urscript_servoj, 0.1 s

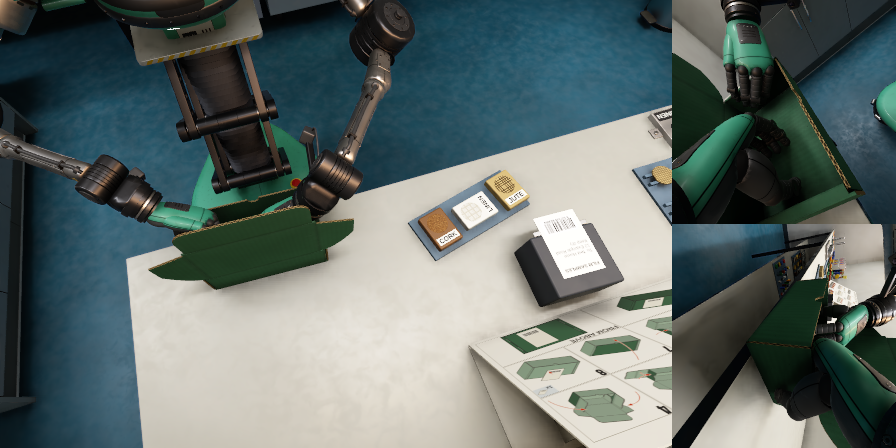R joints 51 48 -59 109 58 -40 -54, 547 -78 875, 68 1 -73, -2 100 -1, 3, tips 12 37 123, 17 55 124, 2 55 125, -12 54 122, -27 54 109. L joints 64 30 -57 76 88 -76 -55, 540 71 869, 0 3 -100, 0 100 3, 44, tips 15 -18 124, 23 -78 126, 4 -76 125, -12 -76 122, -27 -78 109. Torso joints 251. Base. Camera 844 94 1565, -39 10 -92, 29 96 -2
servoj([0.8903, 0.8445, -1.0357, 1.8944, 1.0122, -0.6904, -0.9390]) # right
rq_move(247) # right
set_thumb([0.012, 0.037, 0.123]) # right
set_index([0.017, 0.055, 0.124]) # right
set_middle([0.002, 0.055, 0.125]) # right
set_ring([-0.012, 0.054, 0.122]) # right
set_little([-0.027, 0.054, 0.109]) # right
servoj([1.1232, 0.5169, -0.9894, 1.3308, 1.5352, -1.3326, -0.9679]) # left
rq_move(138) # left
set_thumb([0.015, -0.018, 0.124]) # left
set_index([0.023, -0.078, 0.126]) # left
set_middle([0.004, -0.076, 0.125]) # left
set_ring([-0.012, -0.076, 0.122]) # left
set_little([-0.027, -0.078, 0.109]) # left
set_torso([0.251])
set_base([0.000, 0.000, 0.0000])

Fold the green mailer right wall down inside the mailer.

servoj([0.9284, 0.8169, -1.0417, 1.8139, 1.1128, -0.6772, -1.0440]) # right
rq_move(255) # right
set_thumb([0.021, 0.073, 0.103]) # right
set_index([0.020, 0.037, 0.115]) # right
set_middle([0.004, 0.042, 0.119]) # right
set_ring([-0.012, 0.048, 0.119]) # right
set_little([-0.027, 0.052, 0.108]) # right
servoj([1.1543, 0.4873, -1.0177, 1.2629, 1.5283, -1.3188, -0.9796]) # left
rq_move(140) # left
set_thumb([0.015, -0.017, 0.124]) # left
set_index([0.022, -0.076, 0.125]) # left
set_little([-0.027, -0.079, 0.109]) # left
set_base([0.000, 0.000, -0.0003])
